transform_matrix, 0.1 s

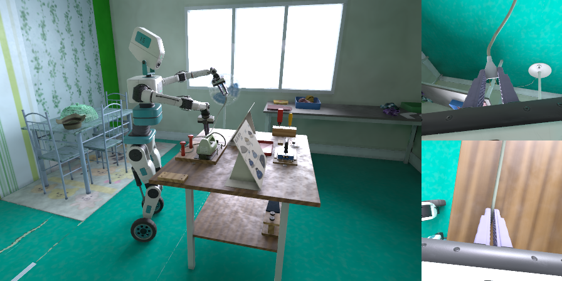R 497 95 24, 7 27 -96, 96 -26 -1, 7. L 680 567 290, 47 25 -85, -86 33 -38, 26. Base. Camera 479 -2008 679, 2 95 -32, 100 -2 0
right matrix: 0.255 0.965 0.069 0.497 0.925 -0.264 0.274 0.095 0.283 -0.006 -0.959 0.024; gripper: 0.007
left matrix: -0.180 -0.865 0.469 0.680 -0.912 0.326 0.251 0.567 -0.370 -0.382 -0.847 0.290; gripper: 0.026
base: 0.000 0.000 0.000

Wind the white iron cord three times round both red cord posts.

right matrix: 0.234 0.970 0.061 0.500 0.930 -0.242 0.276 0.097 0.283 -0.007 -0.959 0.019; gripper: 0.000
left matrix: -0.175 -0.860 0.479 0.682 -0.910 0.327 0.255 0.568 -0.376 -0.391 -0.840 0.290; gripper: 0.017
